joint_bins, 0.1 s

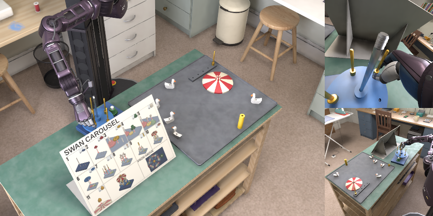R joints 74 122 -105 80 -63 20 -166, 183 -696 894, 34 11 -93, 42 -91 4, 3, tips 13 29 104, 13 51 105, 5 37 55, -8 35 48, -18 35 44. Torso joints 621. Base. Camera 709 -1706 2197, -15 66 -74, 97 22 0

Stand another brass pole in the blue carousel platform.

128 128 128 128 128 128 128 2 128 128 128 128 128 128 128 128 128 128 128 128 128 128 128 128 128 128 128
